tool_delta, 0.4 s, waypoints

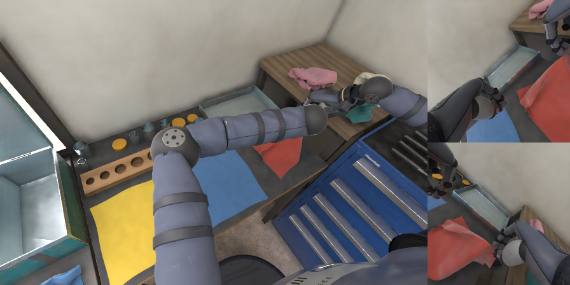R 388 513 530, -3 100 4, -61 -5 79, 0, tips 17 41 123, 24 55 125, 6 53 124, -10 43 56, -22 42 51. L 215 514 431, -2 100 4, 40 5 -92, 0, tips 13 -47 124, 25 -49 124, 6 -62 124, -10 -42 58, -22 -41 53. Base. Camera 665, 6 80 60, 100 -8 0

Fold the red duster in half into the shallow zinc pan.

R500500501501500500500t500511496i498493498m499495498r500500501l500500500 L505499505502500500551t502535503i502467501m500477502r500501506l500502505 B500500499
